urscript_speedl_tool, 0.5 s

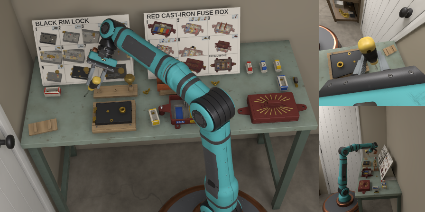R -314 1320 1165, -39 67 -63, -89 -46 7, 32. Camera 1521, -3 78 62, 100 4 0

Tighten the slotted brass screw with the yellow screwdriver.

speedl(in_tool([0.040, -0.025, -0.037, -0.22, 0.12, 0.95]), a=5)
rq_move(255)
